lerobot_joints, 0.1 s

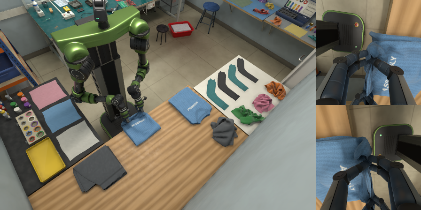R joints -38 -28 135 -23 -74 -144, 303 -100 838, 0 0 -100, -100 -3 0, 0, tips 0 -6 142, 12 8 144, -12 7 144. L joints -51 -23 132 -31 -83 -131, 294 51 837, 0 0 -100, 100 3 0, 0, tips 0 6 142, 12 -9 145, -12 -7 144. Torso joints 603. Base. Camera 946 -387 2160, -38 38 -84, 63 77 7
{"right_j1.pos": -37.9, "right_j2.pos": -28.4, "right_j3.pos": 135.5, "right_j4.pos": -23.1, "right_j5.pos": -74.4, "right_j6.pos": -144.3, "right_grip.pos": 0, "right_thumb_x.pos": 0.0, "right_thumb_y.pos": -6.3, "right_thumb_z.pos": 141.7, "right_index_x.pos": 11.5, "right_index_y.pos": 8.1, "right_index_z.pos": 144.4, "right_middle_x.pos": -11.5, "right_middle_y.pos": 7.3, "right_middle_z.pos": 144.1, "left_j1.pos": -50.6, "left_j2.pos": -23.2, "left_j3.pos": 132.1, "left_j4.pos": -31.1, "left_j5.pos": -82.8, "left_j6.pos": -130.9, "left_grip.pos": 0, "left_thumb_x.pos": 0.0, "left_thumb_y.pos": 6.1, "left_thumb_z.pos": 142.0, "left_index_x.pos": 11.5, "left_index_y.pos": -8.9, "left_index_z.pos": 145.0, "left_middle_x.pos": -11.5, "left_middle_y.pos": -6.7, "left_middle_z.pos": 144.0, "t1.pos": 602.6, "forward.pos": 0.0, "left.pos": 0.0, "turn_left.pos": 0.0}

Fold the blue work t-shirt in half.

{"right_j1.pos": -34.8, "right_j2.pos": -24.8, "right_j3.pos": 137.1, "right_j4.pos": -20.9, "right_j5.pos": -78.1, "right_j6.pos": -149.1, "right_grip.pos": 0, "right_thumb_x.pos": 0.0, "right_thumb_y.pos": 8.8, "right_thumb_z.pos": 133.7, "right_index_x.pos": 11.5, "right_index_y.pos": -4.3, "right_index_z.pos": 138.9, "right_middle_x.pos": -11.5, "right_middle_y.pos": -5.5, "right_middle_z.pos": 138.1, "left_j1.pos": -46.9, "left_j2.pos": -20.3, "left_j3.pos": 133.9, "left_j4.pos": -29.3, "left_j5.pos": -85.1, "left_j6.pos": -136.3, "left_grip.pos": 0, "left_thumb_x.pos": 0.0, "left_thumb_y.pos": -8.9, "left_thumb_z.pos": 133.7, "left_index_x.pos": 11.5, "left_index_y.pos": 5.7, "left_index_z.pos": 138.3, "left_middle_x.pos": -11.5, "left_middle_y.pos": 5.2, "left_middle_z.pos": 138.1, "t1.pos": 602.6, "forward.pos": -0.1, "left.pos": 0.0, "turn_left.pos": 0.0}
